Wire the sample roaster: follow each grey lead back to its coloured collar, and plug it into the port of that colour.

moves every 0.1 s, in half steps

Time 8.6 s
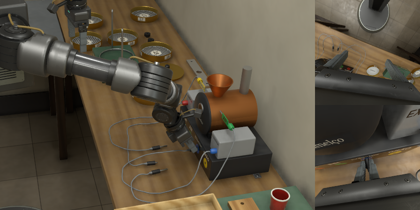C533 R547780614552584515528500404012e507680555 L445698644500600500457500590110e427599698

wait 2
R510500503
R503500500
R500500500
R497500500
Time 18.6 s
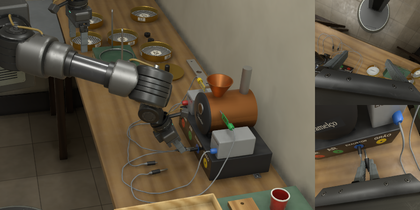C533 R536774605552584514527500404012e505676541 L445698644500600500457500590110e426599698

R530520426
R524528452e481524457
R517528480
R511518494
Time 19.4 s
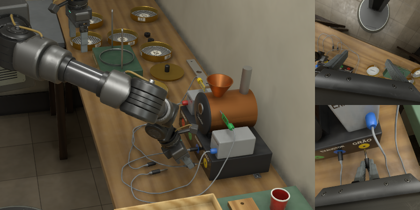C533 R543780592553584515527500404012e501680532 L445698644500600500457500590110e426599698

hold
hold
R508500504
R518498507
R523498508
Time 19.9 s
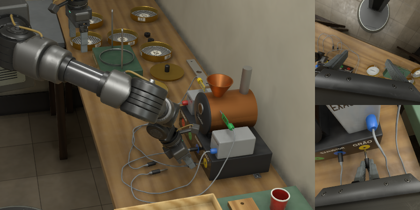C533 R545780592552584515527500404012e502680533 L445698644500600500457500590110e426599698

R528498507
R530500507
R532500509
R537498510
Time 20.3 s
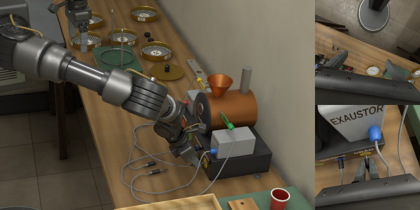C533 R549780594552584515527500404013e503680536 L445698644500600500457500590110e426599698

R537498510500500497500
R537498510
hold
hold
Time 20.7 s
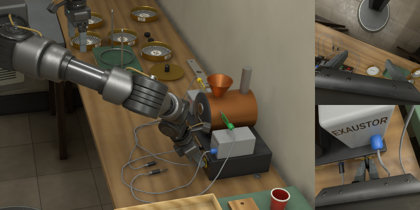C533 R553780594551585515528500404012e503680538 L445698644500600500457500590110e426599698

hold
hold
R510498503
R503500500
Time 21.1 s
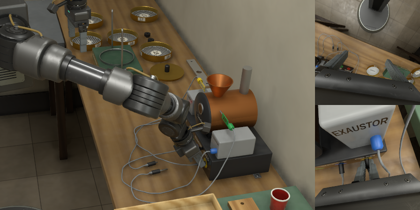C533 R553780595551585514528500404012e503680538 L445698644500600500457500590110e426599698

R500500500
R497500500
hold
hold
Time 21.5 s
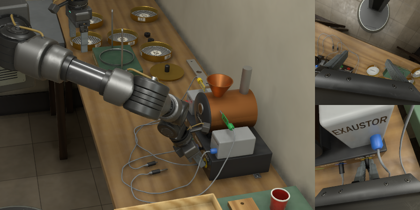C533 R553780595552584515527500404012e503680537 L445698644500600500457500590110e426599698

R498500501500500500514
hold
hold
hold
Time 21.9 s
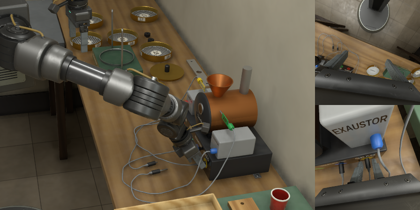C533 R553780595552584515527500404026e503681537 L445698644500600500457500590110e426599698

R497496500
R490480497
R478464497
R448464504500496500500
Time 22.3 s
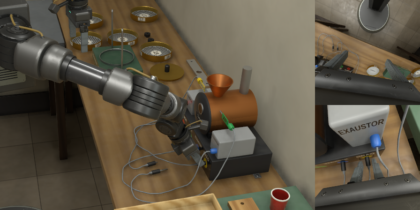C533 R550777594552584515527500404026e503678534 L446698644500600500457500590110e426599698

R417478512500490500500e495484479
R399492517500486500500
R392504522500484500500
R392510522500484500500
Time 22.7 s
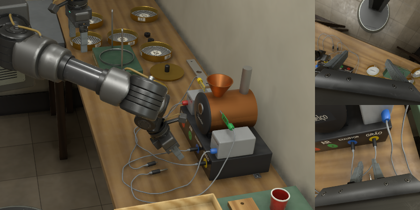C533 R534774597551584519535500406026e501677531 L445698644500600500457500590110e427599698

R395510523500486500500
R416506517500488500500
R441504511500492500500e503510510
R469502508
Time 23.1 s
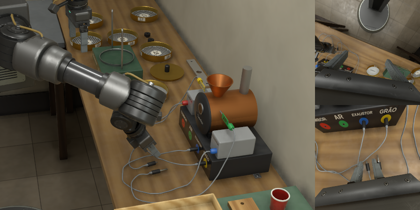C533 R513775601549584524544500410026e501681532 L445698644500600500457500590110e427599698

R488502507501498502500
hold
hold
hold
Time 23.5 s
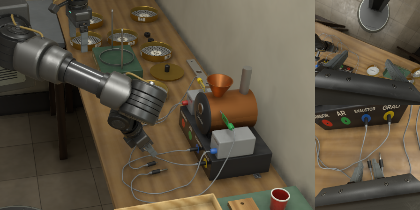C533 R511776602549584525545500411026e501682533 L445698644500600500457500590110e426599698

hold
hold
R499524498
R498546497
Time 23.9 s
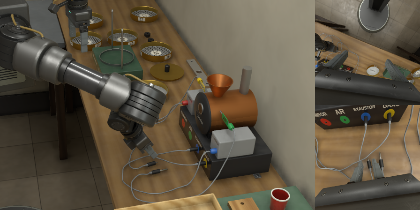C533 R511777602549584525544500410026e501683532 L445698644500600500457500590110e426599698

R498558497499498498500
R499552498
R499536498
R498514501
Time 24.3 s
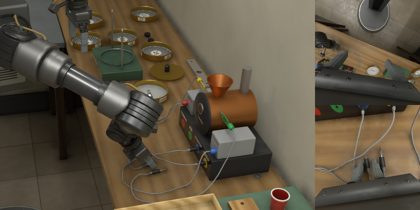C533 R511788601549584524545499411026e499690533 L446698644500600500457500590110e426599698

hold
hold
hold
R500500500500500500474
hold
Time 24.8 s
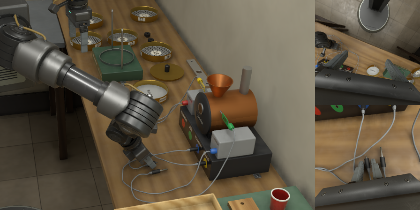C533 R511788601549584524545500411016e499691533 L445698644500600500457500590110e426599698

hold
hold
R496488498
R492468496
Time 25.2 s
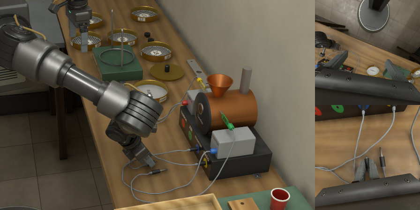C533 R510787601549584524545499411012e499690532 L445698644500600500457500590110e426599698

R509454506500506500500e516464511
R543448525500516500500
R570454548498522501500
R581462567498524501500
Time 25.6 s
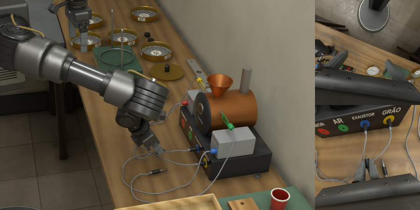C533 R520777608551584519535500406012e503683540 L445698644500600500457500590110e427599698

R569474583500520500500
R545484601500514500500e519494623
R525492611e509500627
R514496617
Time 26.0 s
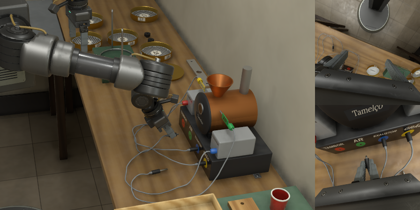C533 R529774629552584515527500404012e508681564 L445698644500600500457500590110e426599698

R507502614
R505510611
R507520587
R508530551
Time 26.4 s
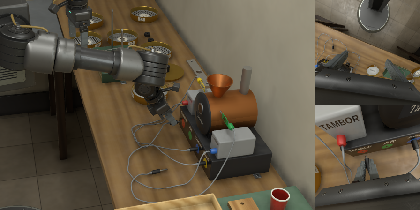C533 R531777649552584514527500404012e505685585 L445698644500600500457500590110e426599698

R508528524
R508514507
hold
hold
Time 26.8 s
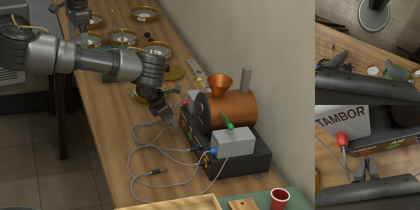C533 R532780651552584515528500404012e504688588 L445698644500600500457500590110e426599698

hold
R510500503
R516500505
R519500506
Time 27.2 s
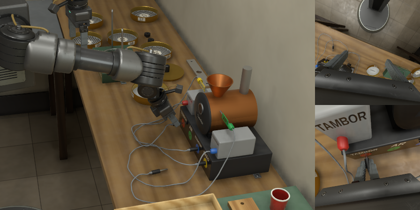C533 R534780652552584515528500404012e504688588 L445698644500600500457500590110e426599698

R521498505
R525498507
R532498509500502497500
R529498509
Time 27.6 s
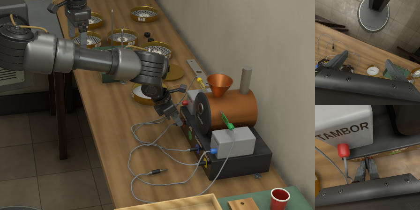C533 R536780652551585514527499404012e503688589 L445698644500600500457500590110e426599698

hold
hold
R511498502
R503498500
R500500500
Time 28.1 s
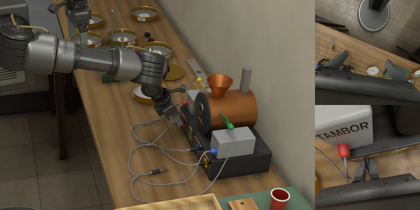C533 R536780652552584514527500404012e504688589 L445698644500600500457500590110e426599698

R497500500
hold
hold
hold
R497500500500500500514
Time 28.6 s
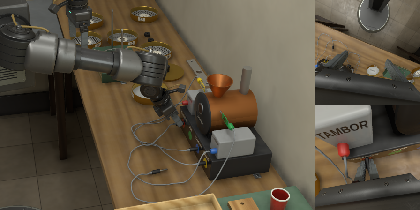C533 R536780652553584514527500404012e504688589 L446698644500600500457500590110e427599698

hold
hold
R500498500
R496488498e504484499
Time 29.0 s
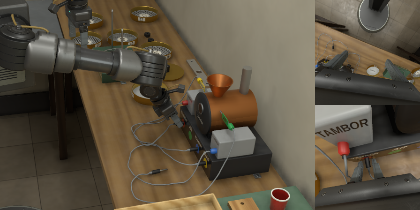C533 R536780652553584515527500404026e503688589 L445698644500600500457500590110e426599698

R489470496
R478462474500498500500
R471470440
R466484410500496500500
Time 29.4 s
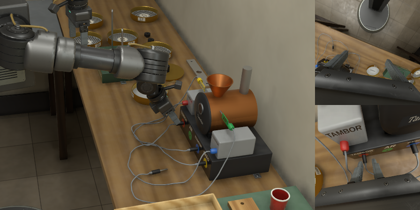C533 R532774646553583515528500404026e506683583 L445698644500600500457500590110e427599698

R467498398500494500500
R468506392500494503500
R469506394500494503500
R468506392
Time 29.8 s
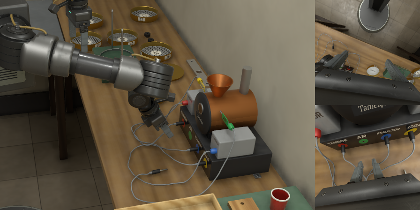C533 R525774624552584517532500405026e507682561 L446698644500600500457500590110e427599698

R466506393500496500500e487494391
R466506393500494500500
R469506394500494500500
R473506406500496500500
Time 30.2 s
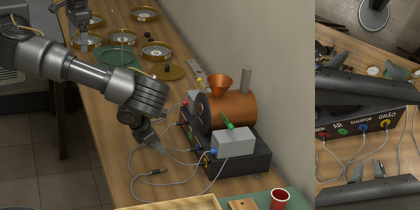C533 R519775605551584519535500406026e503681536 L445698644500600500457500590110e427599698

R479504431500496500500
R488502459
R494502482
R499500496
